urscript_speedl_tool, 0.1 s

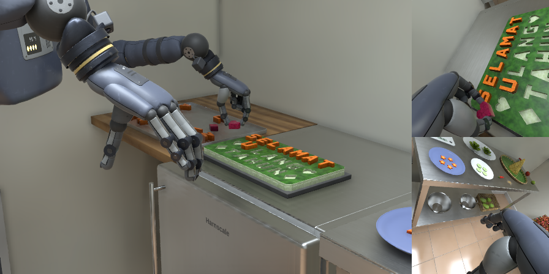R -76 259 713, 0 100 0, 98 0 -21, 96, tips 15 -12 123, 21 106 124, 4 106 125, -13 107 122, -28 104 102. L 71 428 1503, 0 100 0, -100 0 8, 13, tips 15 -27 124, 16 -66 125, 6 -45 63, -10 -43 56, -22 -42 51. Base. Camera 510, 0 30 95, 100 2 0

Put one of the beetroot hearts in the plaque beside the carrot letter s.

speedl(in_tool([0.000, 0.000, 0.000, 0.00, 0.00, 0.00]), a=5) # right
rq_move(0) # right
set_thumb([0.000, 0.000, 0.000]) # right
set_index([0.000, 0.000, 0.000]) # right
set_middle([0.000, 0.000, 0.000]) # right
set_ring([0.000, 0.000, 0.000]) # right
set_little([0.000, 0.000, 0.000]) # right
speedl(in_tool([0.061, -0.043, 0.057, 0.00, 0.00, 0.00]), a=5) # left
rq_move(255) # left
set_thumb([0.000, 0.000, 0.000]) # left
set_index([0.000, 0.000, 0.000]) # left
set_middle([0.000, 0.000, 0.000]) # left
set_ring([0.000, 0.000, 0.000]) # left
set_little([0.000, 0.000, 0.000]) # left
set_base([0.000, 0.000, 0.00])
